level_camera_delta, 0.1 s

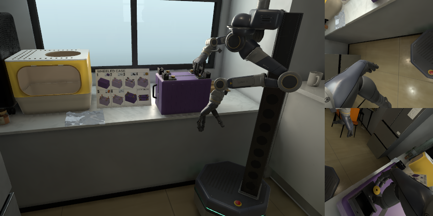R 279 425 1557, 0 100 2, -78 1 -63, 28, tips 15 25 124, 24 69 125, 7 68 125, -10 41 64, -22 40 57. L 284 579 1050, 25 86 -44, 80 -44 -41, 96, tips 15 12 123, 21 -106 124, 4 -106 125, -13 -107 122, -28 -104 102. Base. Camera 1392, 1 41 91, 100 -3 0

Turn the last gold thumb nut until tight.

R500503500499457500501t500500500m500501500r500500501l500501501 L500500500 B500500500
